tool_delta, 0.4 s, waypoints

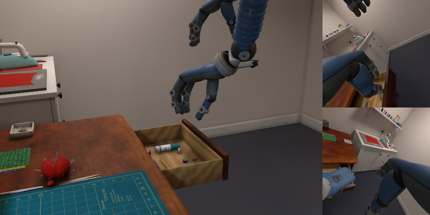R 210 159 1286, 0 100 0, -90 0 44, 154, tips 26 -17 196, 37 167 199, 7 168 200, -22 168 194. L 109 402 1156, -24 97 1, 73 18 -66, 39, tips 27 -43 197, 37 -107 199, 7 -107 199, -22 -109 194. Camera 551, -1 32 95, 100 3 0

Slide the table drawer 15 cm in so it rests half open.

R499500500500500500500 L586550489497492447501t500500500i500500500m500500500r500501500
